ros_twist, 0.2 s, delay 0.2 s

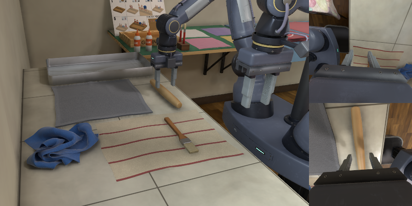R 378 -283 53, 0 0 -100, -100 -2 0, 54. L 364 189 198, 0 0 -100, 100 1 0, 45. Base. Camera 811 660 480, -34 -83 -44, -93 37 3

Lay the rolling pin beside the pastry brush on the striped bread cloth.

right_twist: {linear: {x: 0.001, y: -0.004, z: -0.043}, angular: {x: 0.00, y: 0.00, z: 0.04}}
right_gripper: {position: 0.054}
left_twist: {linear: {x: 0.000, y: 0.000, z: 0.000}, angular: {x: 0.00, y: 0.00, z: 0.00}}
left_gripper: {position: 0.045}
cmd_vel: {linear: {x: 0.000, y: 0.000}, angular: {z: 0.00}}
